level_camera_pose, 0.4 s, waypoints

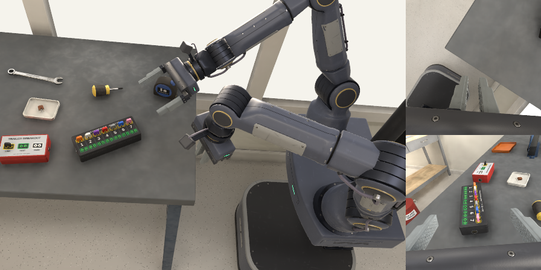R -48 791 687, -80 37 -47, -49 6 87, 110. L 91 787 501, -14 99 9, -50 -15 85, 15. Camera 914, 9 81 58, 99 -12 0
R488698422420537453451506587110 L523697375486599509450485585015

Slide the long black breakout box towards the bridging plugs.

R480706414421540454450500586110 L522703380510599508439500579015
